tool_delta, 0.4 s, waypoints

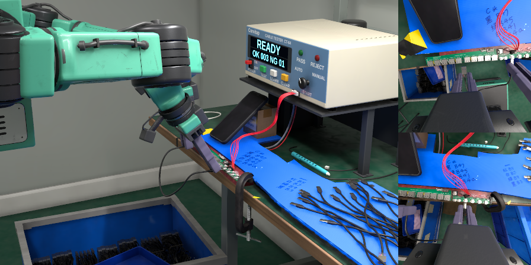R 26 486 1187, 47 86 20, 39 0 -92, 8. L -32 474 1298, 13 99 5, 39 0 -92, 11. Camera 497, 0 33 94, 100 1 0

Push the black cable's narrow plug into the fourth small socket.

R500501500500501500492 L500500500500500500489
